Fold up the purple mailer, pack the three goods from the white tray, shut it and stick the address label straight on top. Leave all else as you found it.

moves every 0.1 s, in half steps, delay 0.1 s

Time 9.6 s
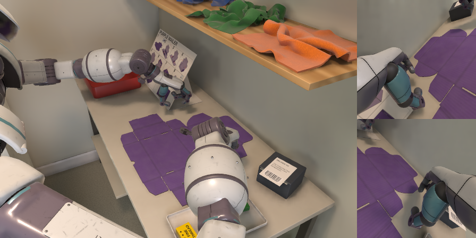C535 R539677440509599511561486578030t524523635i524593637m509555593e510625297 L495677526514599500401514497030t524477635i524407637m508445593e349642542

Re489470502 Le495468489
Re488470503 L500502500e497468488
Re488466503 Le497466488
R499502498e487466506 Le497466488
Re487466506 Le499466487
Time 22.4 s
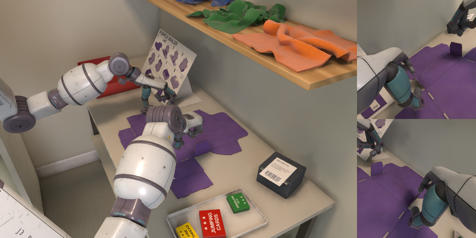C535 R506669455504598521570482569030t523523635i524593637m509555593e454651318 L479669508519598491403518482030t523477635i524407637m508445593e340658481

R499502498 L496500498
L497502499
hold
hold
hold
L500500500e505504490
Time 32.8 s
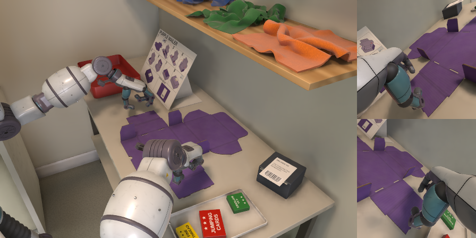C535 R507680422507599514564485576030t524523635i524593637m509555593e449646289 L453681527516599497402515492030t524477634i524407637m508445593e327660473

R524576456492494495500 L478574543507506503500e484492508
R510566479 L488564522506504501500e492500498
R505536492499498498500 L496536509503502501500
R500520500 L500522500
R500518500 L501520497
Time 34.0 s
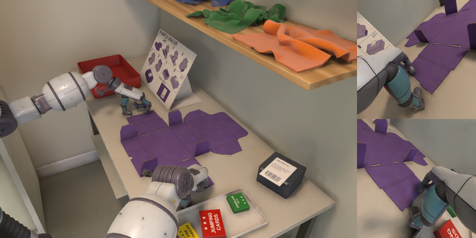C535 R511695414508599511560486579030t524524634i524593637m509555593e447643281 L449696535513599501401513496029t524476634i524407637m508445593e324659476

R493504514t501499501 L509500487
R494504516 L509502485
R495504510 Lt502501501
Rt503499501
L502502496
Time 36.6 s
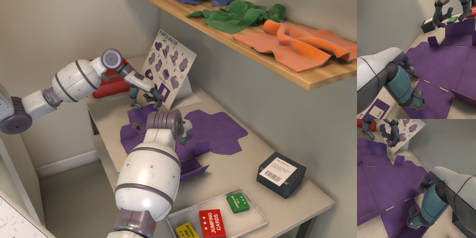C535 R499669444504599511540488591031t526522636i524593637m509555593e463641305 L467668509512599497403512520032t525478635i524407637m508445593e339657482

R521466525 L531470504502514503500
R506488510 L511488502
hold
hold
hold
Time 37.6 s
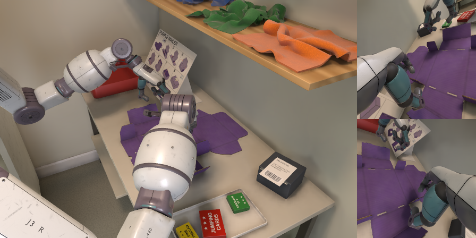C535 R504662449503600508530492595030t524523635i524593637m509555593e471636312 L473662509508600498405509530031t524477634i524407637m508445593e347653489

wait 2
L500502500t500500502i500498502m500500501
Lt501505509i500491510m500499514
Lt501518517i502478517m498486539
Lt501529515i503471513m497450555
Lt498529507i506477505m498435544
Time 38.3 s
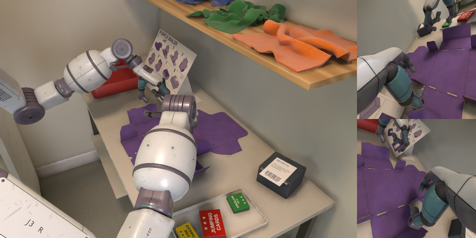C535 R504663449503600508530492595030t524523635i524593637m509555593e471636312 L473662509508600498405509530045t525485645i524395649m508444612e347653489

Lt498517501i504491501m500449519
Lt497506499i503496499m501474502
Lt498502499m500486499
Lm500491500
hold
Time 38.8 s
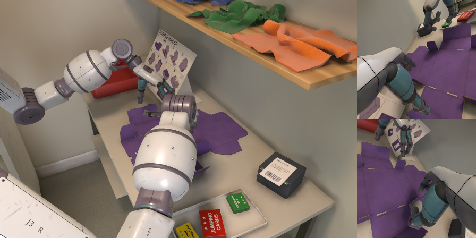C535 R504663449503600508530492595030t524523635i524593637m509555593e471636312 L473662509508600498405509530117t522512652i530375655m506375654e347653489

Lt500501500
hold
Rt500499502i500502503m500500502
Rt500492510i500511512m499502518
Rt501479517i502525517m497523546
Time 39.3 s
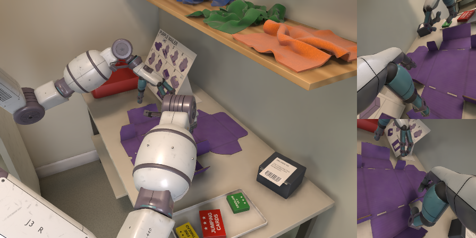C535 R504663449503600508530492595032t524522637i524595639m509554595e471636312 L473662509508600498405509530119t521514652i530376655m506370655e347653489

Rt501470514i504527512m497552555
Rt500474506i506519504m498563538
Rt498486500m500546513
Rt497495500i502504500m501525501
Rt497497499i500503499m500514500
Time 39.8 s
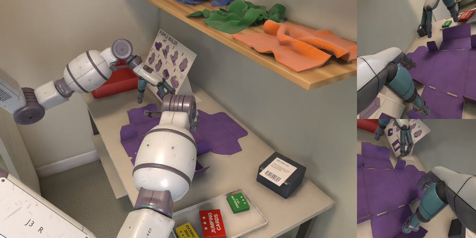C535 R504663449503600508530492595114t523488652i530627654m506620654e471636312 L473662509508600498405509530119t521514652i530376655m506370655e347653489

hold
Ri500501500
hold
R500500500500498500500t500506501i500495501m500499500 L500500500500502500500t500499500i500497499m500501500
R506502506499490503500t500510502i500491501m500495500 L507500503499508503500t500496502i500501500m500504500
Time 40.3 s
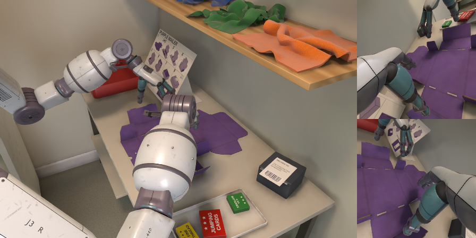C535 R504663449503600508530492595119t521486652i530630654m506631655e471636312 L473662509508600498405509530119t521514652i530376655m506370655e347653489

R513502513497482507500t500512501i500489501m500492500 L515502505498516504500t500493501i500504499m500508500
R521502518496476509500t500511500i500490500m500490500 L523502507496520505500t500490501i500506499m500510500
R522504519496474509500t500511500i500490500m500490500 L523504507495522508500t500489501i500505499m500510500
R521504518496474509500t500510500i500490500m500489500 L522502505495522508500t500490500i500506499m500510500
R518502517496476509500t500511500i500490500m500489500 L520502506496520505500t500490500i500508500m500510500
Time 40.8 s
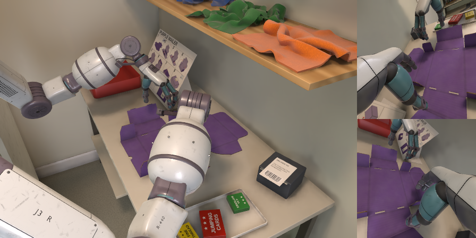C535 R508663453495600505511496599086t521506653i530610655m506616654e477631318 L478663510503600494411505546094t522499654i530385655m506384655e356648495

R518502517496476509500t500511500i500489500m500489500 L519502504496520505500t500489500i500510500m500511500
R518502517496476509500t500511500i500489500m500489500 L519502504497520507500t500489500i500510500m500511500
R518502517498478508500t500510500i500489500m500489500 L522502505497520507500t500490500i500510500m500511500
R517504515498478508500t500509500i500489500m500489500 L520504506496520505500t500491500i500510500m500511500
R515504516498478508500t500508500i500489500m500490500 L519502504496520505500t500491500i500511500m500511500
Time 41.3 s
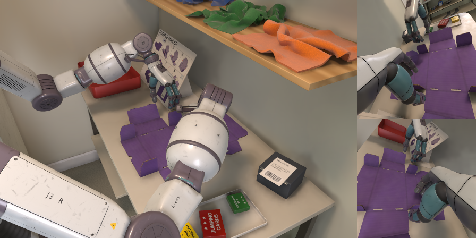C535 R511664456488599501493498600056t521521653i530595655m506599655e482627326 L482664511497600492419503559065t522485653i530399655m506400655e364644499

R517502515495480508500t500508500i500495500m500490500 L519500504496520505500t500491500i500511500m500511500
R514502515495480508500t500499500m500499500 L521500503497520507500t500491500i500506500m500505500
R514504515497480507500t501508498i500492498m500497499 L519504504497520507500t500492500i500505500m500505500
R513504513497482507500t500501500i500498500m500497500 L519502504497520507500t500497500i500504500
R513504513496482505500t500503500m500495500 L519502504496520505500i500502500m500501500
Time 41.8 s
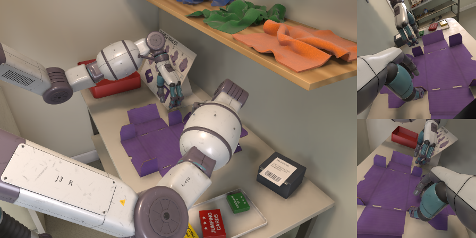C535 R515665460481598496475499597036t522530652i529583654m506590654e485623337 L486665512491599490431501573039t522472654i530412655m506413655e375638502

R513502513496482505500t500502500i500499500m500499500 L519500504496518505500t500494499i500506499m500503499
R511502514497482507500t501513498i500492498m500497499 L519502504497518507500t500498500i500501500m500501500
R511502514497484507500t500500501i500501500m500499500 L519502504499518506500
R512502511498484504500t499496501 L521502503499520506500
R512502511498486504500 L518504503498520504500
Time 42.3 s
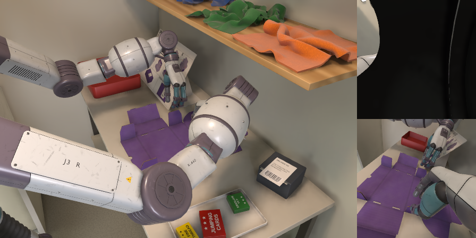C535 R518666463477597490461500592028t522535653i529582654m506586654e487618349 L491665513484598489444500583034t521469653i530415655m506415655e387631504

R511504510498486504500 L518504503496518505500
R505516508498490504500 L511518502498512504500
R502536503 L504536500
R497552499 L497552499
R496554498 L497552499
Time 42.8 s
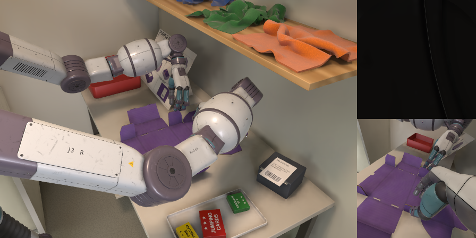C535 R519671464475596487453500588035t521530653i530585654m506586654e487615358 L494670513480597489454500589034t521470653i530415655m506415655e395626503

R497550499e492510503 L498548501
R499552498 L499552498
R499552498 L498554497
R498550501 L499550498
R497536499 L498536501
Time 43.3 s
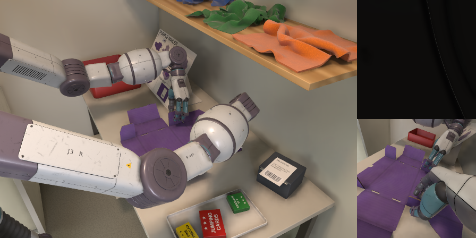C535 R519684464475596487453500588035t521530653i530585654m506586654e485619360 L493683513480597489454500589034t521470653i530415655m506415655e395628501

hold
hold
R500500500
L499502498
hold
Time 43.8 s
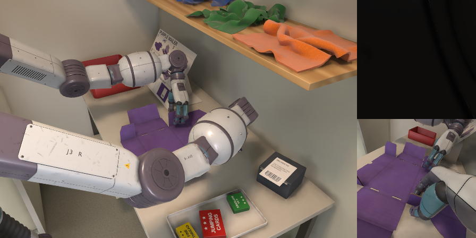C535 R518687464476596487453500588035t521530653i530585654m506586654e484620361 L493687513480597490454500589034t521470653i530415655m506415655e395629500

hold
R500496500 L500498500
L499496498
hold
hold
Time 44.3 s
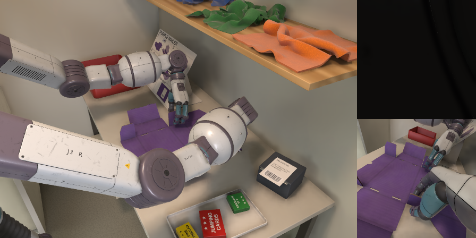C535 R518686464476596487453500588035t521530653i530585654m506586654e484620361 L493686513480597490453500588034t521470653i530415655m506415655e395629500

hold
Rt500502500i500499500m500499500 Lt500499500i500502500m500501500
Rt500505500i500496500m500496500 Lt500495500i500506500m500505500
Rt500506500i500495500m500495500 Lt500494500m500505500
Rt500505500i500495500m500495500 Lt500495500i500506500m500505500
Rt500504500i500495500m500495500 Lt500495500i500506500m500505500
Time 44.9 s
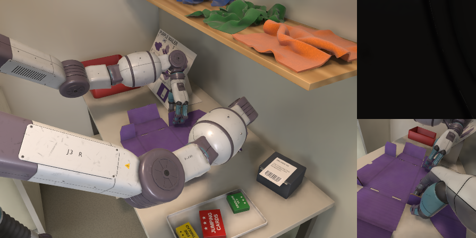C535 R518687464476596487453500588025t521535653i529581655m506582654e484620361 L493686513480597490453500589025t522465654i529420655m506419655e395629500

Rt500504500i500495500m500495500 Lt500495500i500506500m500505500
Rt500504500i500495500m500495500 Lt500495500i500507500m500506500
Rt500505500i500495500m500495500 Lt500495500i500507500m500506500
Rt500505500i500495500m500495500 Lt500495500i500507500m500506500
Rt500505500i500495500m500495500 Lt500495500i500506500m500506500
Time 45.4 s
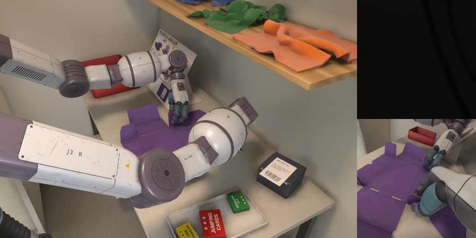C535 R518687464476596487453500588011t522541653i529573655m506574654e484620361 L493686513480597490453500589008t522458654i529431655m506428655e395629500

Rt500505500i500495500m500495500 Lt500495500m500506500
Rt500505500i500494500m500495500 Lt500499499i500503499m500502499
Rt500505500i500495500m500495500 Lt500491497i500508497m500502498
Rt500503499i500498499m500499500 Lt502479492i500515493m500505496
Rt501514495i500491496m500497498 Lt503470487i499521490m500508495
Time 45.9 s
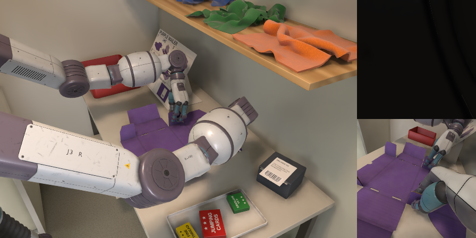C535 R518686464476596487453500588000t522546654i530567655m506567655e484620361 L493686513480597490453500589000t522454653i530435655m506433654e395629500

Rt503525490i500485493m501494496
R500500500502500499500t503529487i499481491m501491495 Lt503472488m501507497
R496496498506500491500 L496498498505500492500
R491494494511500481500t503528488i499480492m500491496 L490496495511500481500
R485492488515500471500i501480492 L482494490517500470500
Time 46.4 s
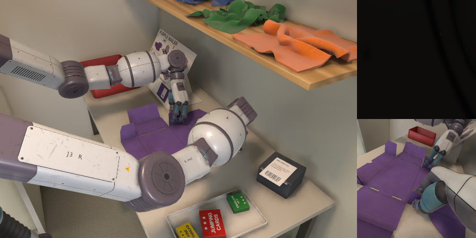C535 R518687464479597489453500588000t521549653i528566654m506567654e483621359 L493686513483598491453500588000t522452653i531435655m506434653e394630500

R481490489518500465500 L479490490518502465500
R478492488520500464500 L478494488520502464500
R478494488521500463500 L477496491520500464500
R480498487520500461500e485526413 L476500489520500461500
R480500487522498460500e479524416 L476502489521502458500e402546473
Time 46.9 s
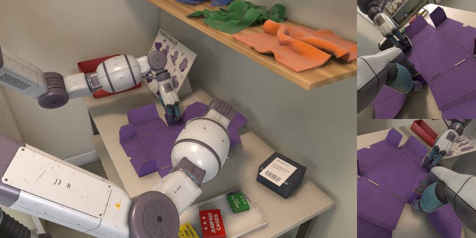C535 R515685462509599504454500589000t522549653i530566655m506567654e481629339 L489684511513599507453499588000t522452653i531435655m506434653e372641499

R477504486524498459500e473526420 L475506487522502457500
R477506486524500456500 L476508489524502456500
R477510486522500457500 L476512489524500459500
R478512488520500461500 L479516490522500460500
R481516489519498462500 L482518490521502463500
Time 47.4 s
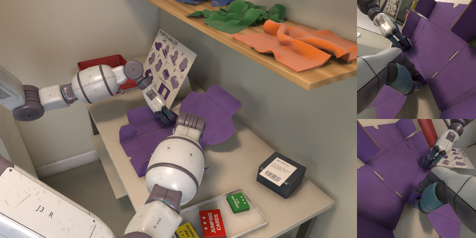C535 R510684460543588523453500588000t521549653i530566655m506567654e474635320 L485684508546585525453500588000t522452653i531436655m506434653e348651492

R482520490520500461500 L482522490521502463500
R481524489520500461500 L483526492519502467500
R481526489519500462500 L485528491517500470500e444522450
R485528491513500473500 L486530493510500482500e461518461
R486530493506500487500 L488530493505500492500
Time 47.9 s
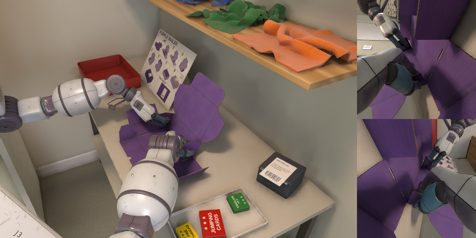C535 R506686458567565536453499588000t521549653i530566655m505566654e460644308 L481685506568563536453500588000t521452653i530436655m506435653e329657481

R492526495 L495526496
hold
L504518502
hold
Rt507528488i499480490
